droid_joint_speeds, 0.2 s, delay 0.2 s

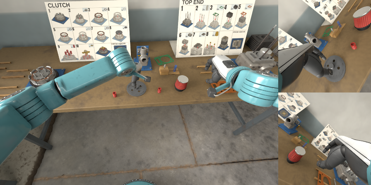R joints 72 75 -79 136 11 -67 83, 516 -301 942, 43 -7 -90, 90 -7 44, 21, tips 15 21 125, 16 72 125, 7 43 74. L joints 71 11 -72 85 32 -74 50, 578 -19 849, 0 1 -100, -95 31 0, 25, tips 15 -19 125, 15 -74 125, 6 -44 74. Torso joints 255. Base. Camera 164 -5 1302, 61 -4 -79, -7 -100 0

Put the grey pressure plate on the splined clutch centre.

[0.00, 0.00, 0.00, 0.00, 0.00, 0.00, 0.00, 0.78, 0.000, 0.000, 0.000, 0.000, 0.000, 0.000, 0.000, 0.000, 0.000, -0.06, -0.01, -0.02, -0.07, -0.05, 0.09, 0.00, 0.74, 0.000, 0.000, 0.000, 0.000, 0.000, 0.000, 0.000, 0.000, 0.000, 0.000, 0.000, 0.000, 0.00]
